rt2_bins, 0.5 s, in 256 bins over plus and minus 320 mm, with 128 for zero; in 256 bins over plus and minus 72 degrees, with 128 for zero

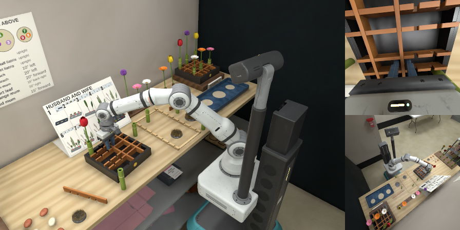R 566 416 52, 1 1 -100, -9 100 1, 21. Base. Camera -425 988 1034, 56 -59 -58, -74 -67 -2

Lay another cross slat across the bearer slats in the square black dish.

0 129 125 146 129 128 123 198 128 128 128
